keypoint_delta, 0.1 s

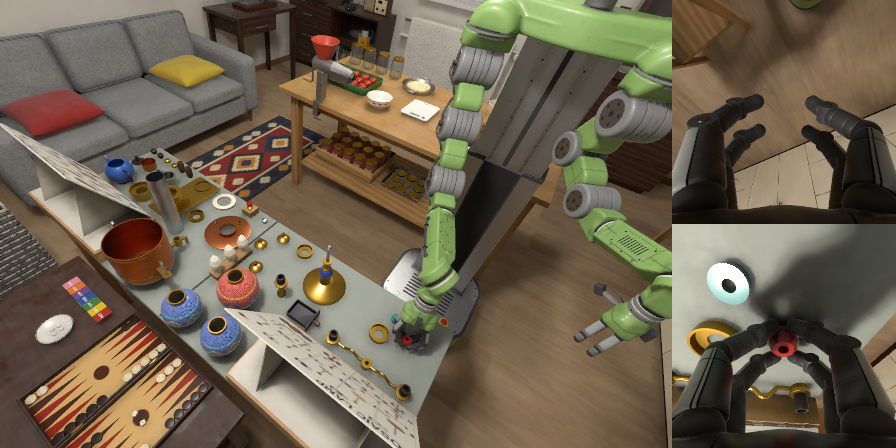R 289 864 380, -9 97 -22, 92 0 -39, 6, tips 19 -12 146, 18 11 145, -18 10 145, -18 -11 145. L 710 700 325, 0 100 0, 92 0 39, 42, tips 18 29 146, 18 -29 147, -18 -29 147, -18 29 147. Base. Camera 883, 7 72 69, 100 -10 0

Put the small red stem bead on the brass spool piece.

R499493501506501498495501503t500510496i500486493m500486493r500514493 L500500500504500502495500498t500500500i500500500m500500500r500500500 B500500500
